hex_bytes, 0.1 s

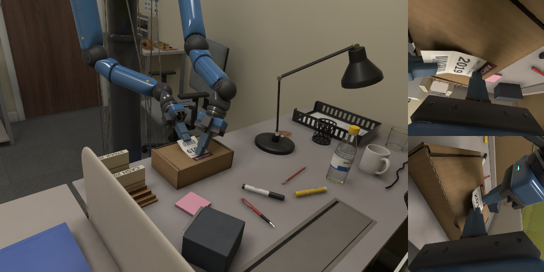R -18 473 876, 48 46 -75, 30 -88 -36, 0. L 32 477 804, -31 82 -49, 84 -1 -54, 0. Base. Camera 566, 4 46 89, 100 -10 0

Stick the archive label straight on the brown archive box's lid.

8058017F57E98067F7D93800800800800800800FF8800800800
